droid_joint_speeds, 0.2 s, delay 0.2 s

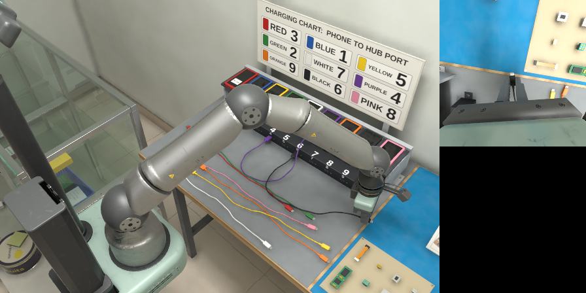R joints 24 51 -19 80 15 47 30, 550 -375 880, 3 -9 -100, -97 -26 0, 11. Torso joints 535. Base. Camera -172 -628 1879, 45 54 -71, 72 -69 -7

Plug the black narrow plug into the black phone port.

[-0.06, -0.16, 0.26, 0.04, -0.24, 0.06, -0.72, 1.00, 0.000, 0.000, 0.000, 0.00]
